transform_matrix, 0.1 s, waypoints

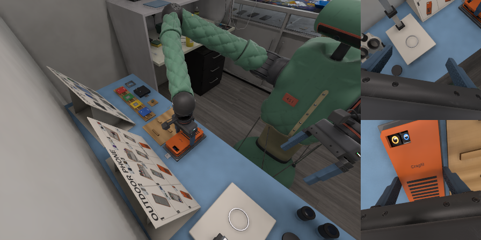R 638 -259 867, 0 0 -100, 4 -100 0, 83. L 553 113 1067, 62 -27 -73, -65 -70 -30, 110. Base. Camera 914 77 1483, -40 -52 -75, -77 64 -4
right matrix: 0.999 0.042 -0.005 0.638 0.042 -0.999 -0.003 -0.259 -0.005 0.003 -1.000 0.867; gripper: 0.083
left matrix: 0.430 -0.654 0.622 0.553 -0.663 -0.697 -0.273 0.113 0.612 -0.295 -0.734 1.067; gripper: 0.110
base: 0.000 0.000 0.000

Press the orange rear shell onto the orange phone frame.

right matrix: 0.999 0.032 0.000 0.637 0.032 -0.999 -0.004 -0.259 0.000 0.004 -1.000 0.866; gripper: 0.077
left matrix: 0.433 -0.654 0.620 0.553 -0.661 -0.698 -0.274 0.114 0.612 -0.292 -0.735 1.067
base: 0.000 0.000 0.001
